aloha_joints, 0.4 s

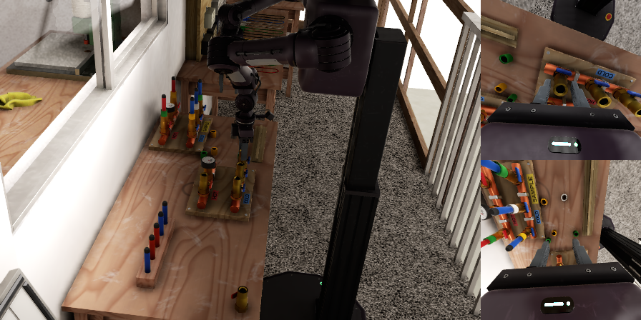R joints 78 73 -96 115 -76 -11 41, 380 -320 255, 0 0 -100, -100 -1 0, 46. L joints 77 -13 -126 85 -56 -9 -157, 295 -91 117, 0 0 -100, -23 97 0, 40. Torso joints 935. Base. Camera 188 1592 1097, 6 -86 -51, -99 -10 6
[1.349, -0.232, -2.200, 1.476, -0.979, -0.161, -2.749, 0.36, 1.365, 1.272, -1.676, 2.014, -1.320, -0.186, 0.717, 0.42, 0.935, 0.000, 0.000, 0.000]

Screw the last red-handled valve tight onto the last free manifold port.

[1.436, 0.000, -2.128, 1.783, -1.049, -0.242, -2.463, 0.39, 1.365, 1.271, -1.676, 2.015, -1.321, -0.186, 0.718, 0.42, 0.935, 0.000, 0.000, 0.000]
